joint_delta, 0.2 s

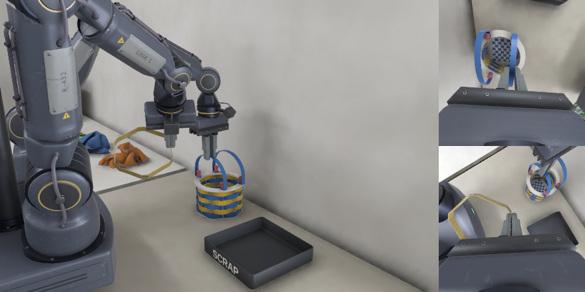R joints 10 -1 28 127 13 40 -64, 338 -67 292, 19 52 -83, 94 -34 0, 0. L joints -26 45 -8 83 -16 60 -53, 513 54 191, 0 0 -100, -99 -13 0, 11. Torso joints 561. Base. Camera -23 -924 576, 48 82 -31, 86 -51 -1

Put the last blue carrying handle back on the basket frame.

R500500500500500500500499 L501502500500500499500515 B500500500
